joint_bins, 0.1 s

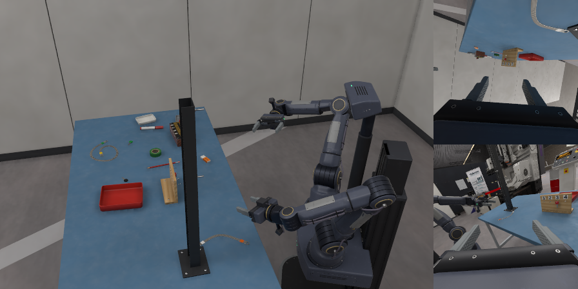R joints 110 21 85 96 45 90 88, 370 -301 218, 29 95 -7, 93 -30 -22, 110. L joints 14 -20 -3 128 66 44 78, 403 206 176, 77 -57 -30, 58 81 -5, 70. Torso joints 285. Base. Camera 292 1491 1301, 15 -82 -55, -98 -17 0

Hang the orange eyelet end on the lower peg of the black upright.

128 128 128 128 128 128 128 255 134 130 135 126 113 122 146 79 128 128 128 128
